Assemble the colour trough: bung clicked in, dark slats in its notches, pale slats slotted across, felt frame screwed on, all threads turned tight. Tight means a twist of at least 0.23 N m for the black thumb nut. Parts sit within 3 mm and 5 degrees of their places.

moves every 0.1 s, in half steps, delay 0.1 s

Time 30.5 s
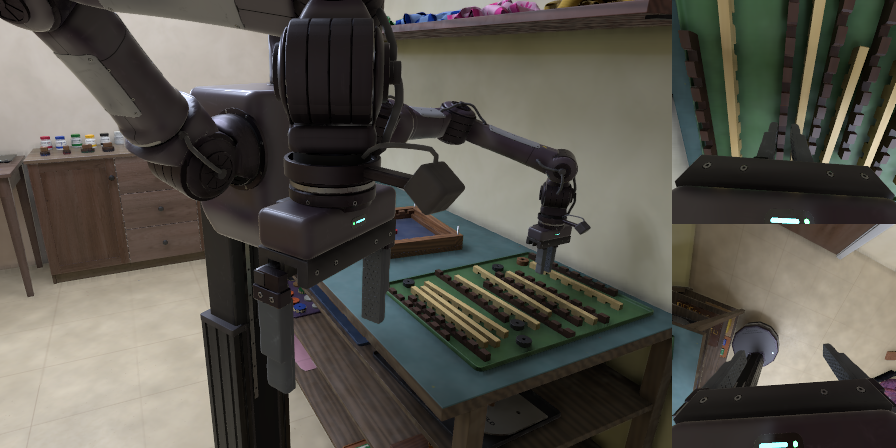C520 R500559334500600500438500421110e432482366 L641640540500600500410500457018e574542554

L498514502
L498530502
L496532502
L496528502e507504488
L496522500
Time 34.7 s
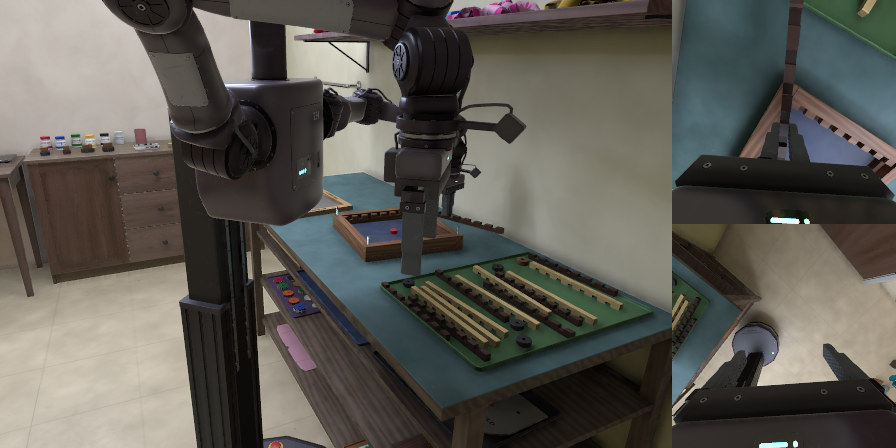C520 R527558381500600500467500406110e451482389 L593627623500600499428500430012e522538615

hold
hold
hold
hold
hold
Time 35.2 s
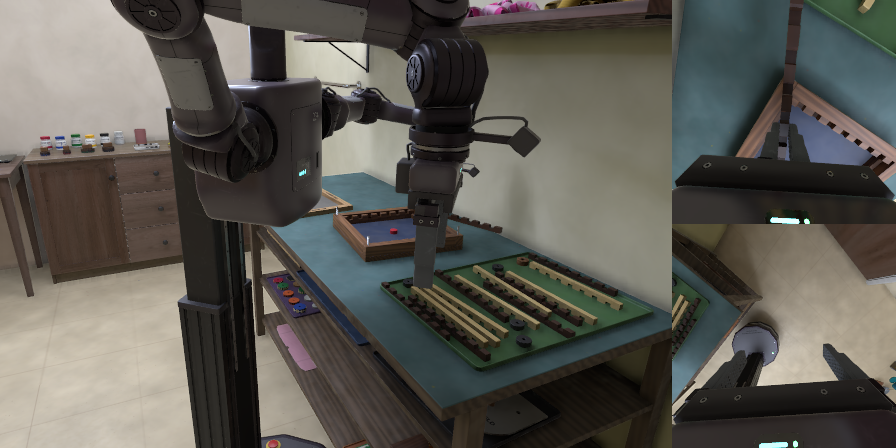C520 R530561380499600501469501405110e453482390 L591626623500600501429500429012e520538617

hold
hold
hold
hold
R498500498 L489496513500504500500
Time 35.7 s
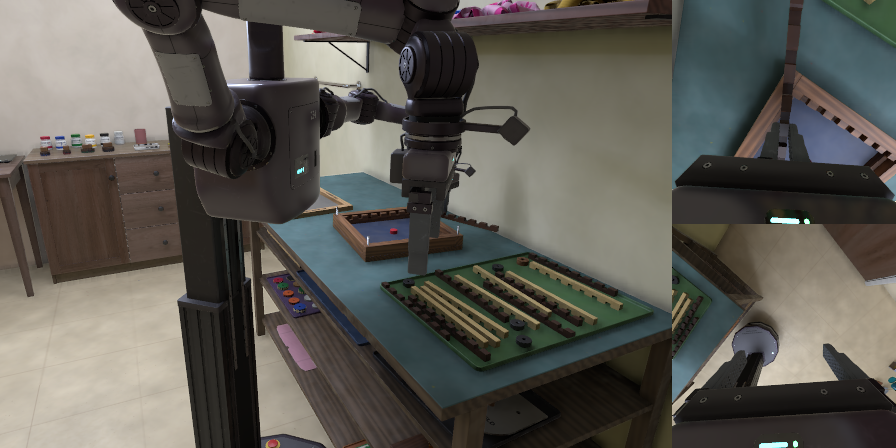C520 R529559383500600500469500405110e453482391 L590627626500600500430500429012e519538618

R494496504 L477498539500510498500
L470498556498518498500
L470498562498528498500
L470498560498534498500
L470496560498534498500
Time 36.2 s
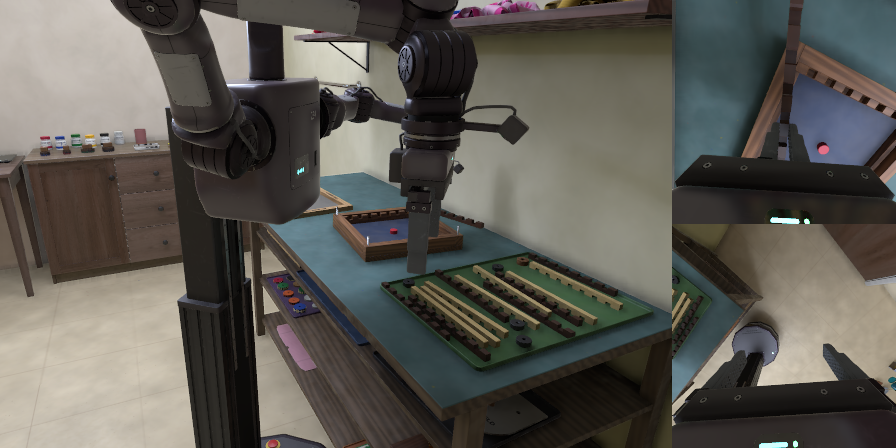C520 R528559384500600500469500405110e453482391 L585627637501600499420500440012e516537619

L470496560498532498500
L470500560500532500500
L470510560500526500500
L470522554500518498500
L480528537500510498500
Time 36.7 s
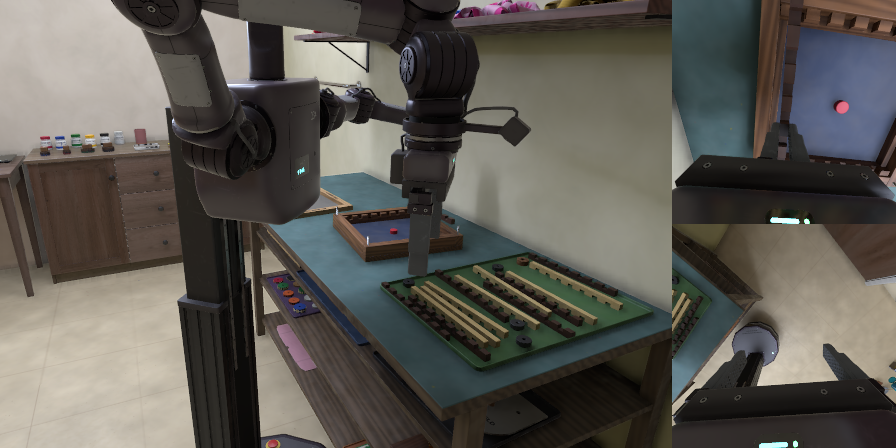C520 R529559383500600500469500405110e453482391 L577628656501600497405500467012e516538619

L489528515500504500500
L496516502
hold
hold
hold
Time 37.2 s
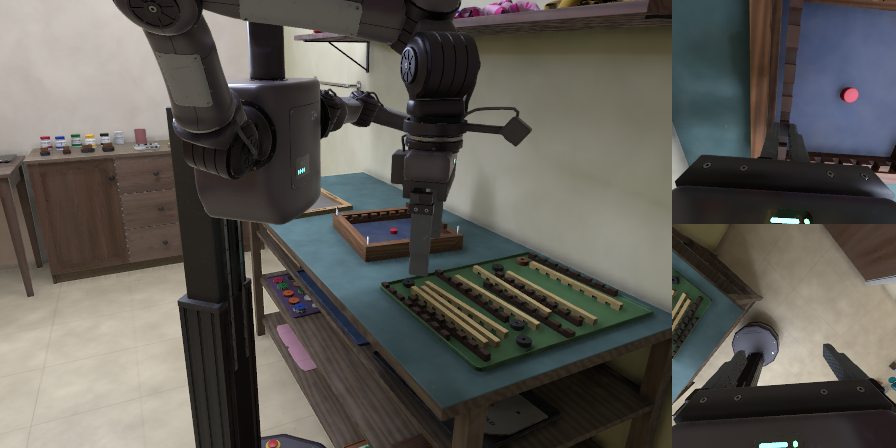C520 R529559383500600500469500405110e453482391 L575634659501600497404500470012e518540618

hold
hold
hold
L496498500
hold
hold
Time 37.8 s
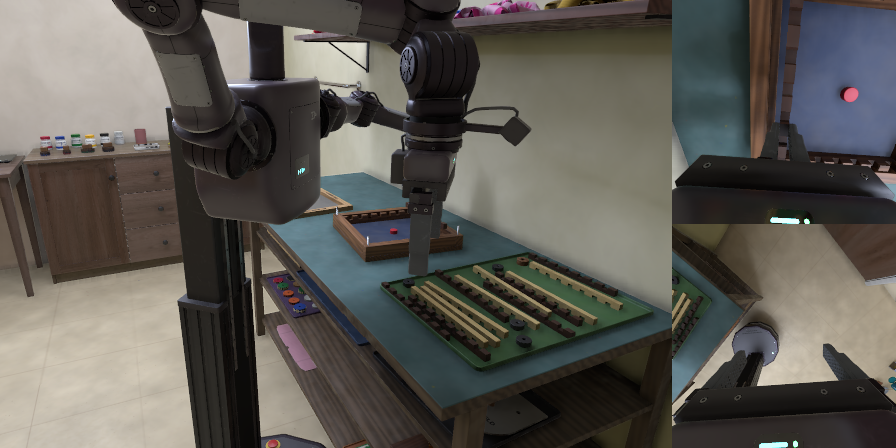C520 R529559383500600500469500405110e453482391 L575634660501600497405500470012e518540618

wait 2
L496498502
L494498504
L494498504
L496500502
L496504500
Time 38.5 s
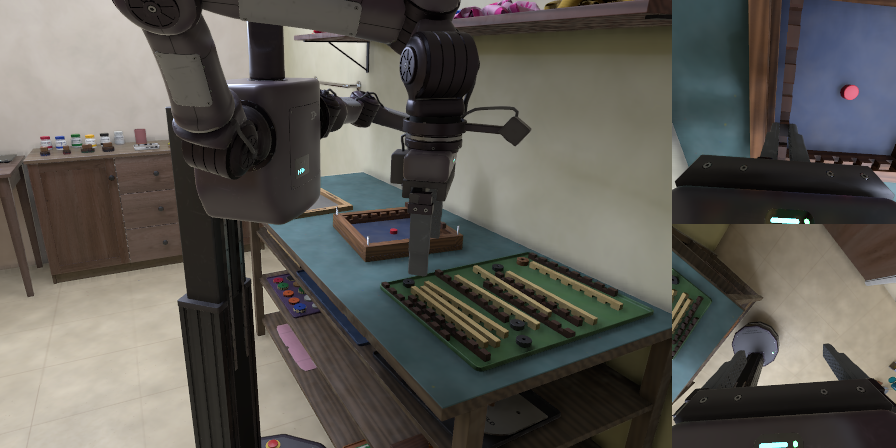C520 R529559383500600500469500405110e453482391 L574634660501600497404500470012e519540618

L496508498
L496508498
L498508498
L498508498
L496508498
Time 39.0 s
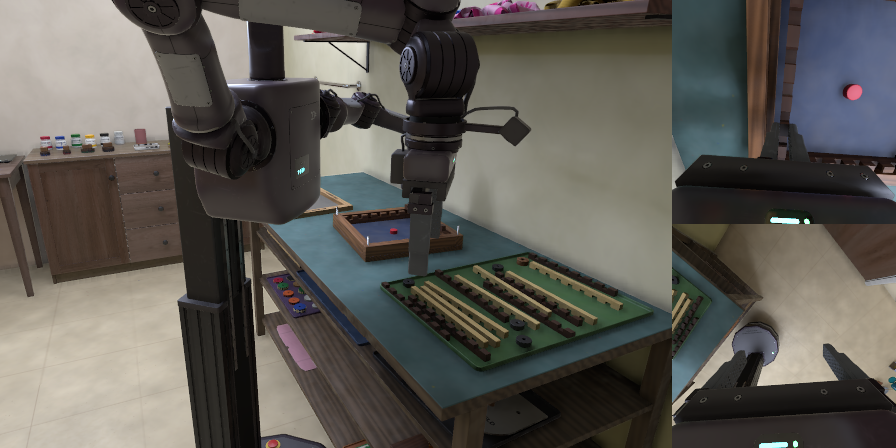C520 R529559383500600500469500405110e453482391 L574636661501600497405500470012e520541618

L496508500
L496508500
L496508500
L496510498502498500500
L496508498
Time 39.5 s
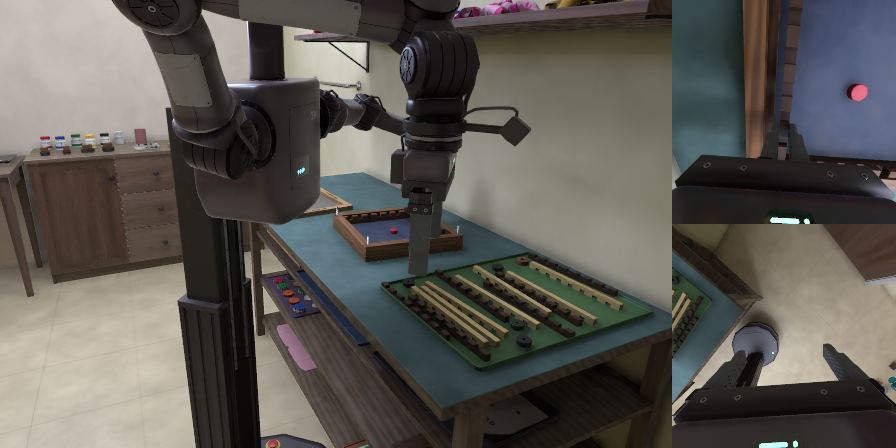C520 R529559383500600500469500405110e453482391 L574639661501600497404500470012e521542617

L498504498504500500500
L498504498506500502500
L496504498
hold
hold
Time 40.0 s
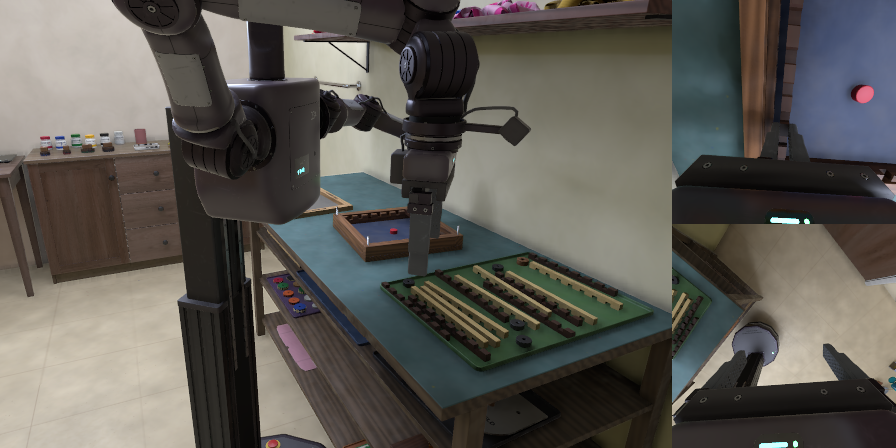C520 R529559383500600500469500405110e453482391 L574642661500600500405500470012e521543617

L496498500500500500511
hold
L498498498
hold
hold
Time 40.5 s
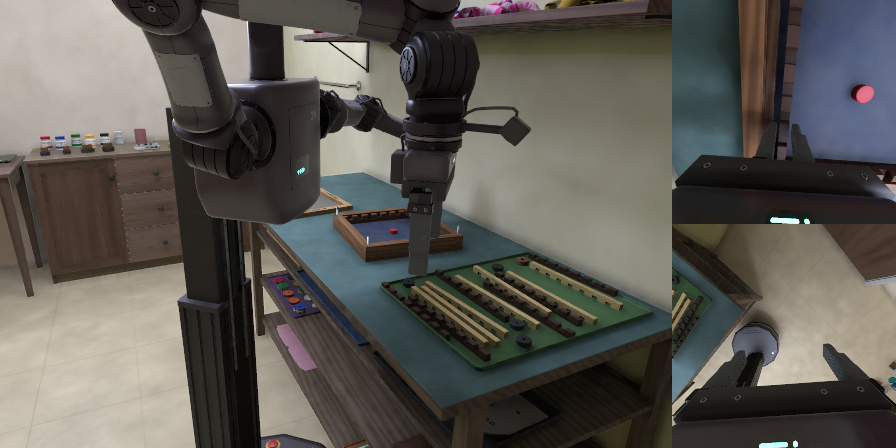C520 R529559383500600500469500405110e453482391 L574642661500600500405500469023e521543617

L496498498
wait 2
L498494498
L496478498
L497460492500500500494
L500444470
